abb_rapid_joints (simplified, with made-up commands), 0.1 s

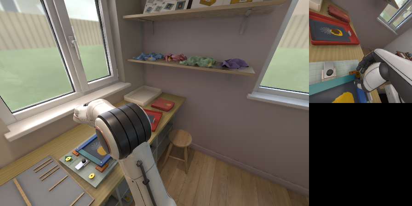R joints -2 18 99 -64 100 94, 557 -112 867, -1 0 -100, -39 -92 0, 32, tips 21 40 177, 34 93 178, 9 93 178, -14 57 94, -30 56 85. Torso joints 359. Base. Camera 8 95 1452, 64 -59 -49, -68 -73 0
MoveAbsJ [-2.0,17.6,98.6,-64.0,99.8,93.8], v10, fine, tool0;
g_MoveTo 31.8;
Set_thumb [21.4,39.9,176.8];
Set_index [33.6,93.1,178.0];
Set_middle [8.7,92.9,177.7];
Set_ring [-14.1,56.9,93.6];
Set_little [-30.0,55.6,84.8];
Set_torso [359.2];
Set_base [0.0,0.0,0.0];

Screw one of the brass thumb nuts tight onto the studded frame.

MoveAbsJ [-2.0,17.7,98.6,-64.1,99.8,94.0], v10, fine, tool0;
g_MoveTo 29.7;
Set_thumb [21.4,43.0,176.8];
Set_index [33.6,90.1,178.0];
Set_middle [8.7,90.4,177.6];
Set_ring [-14.1,57.6,93.4];
Set_little [-29.5,55.6,84.8];
Set_base [-0.1,0.1,0.0];
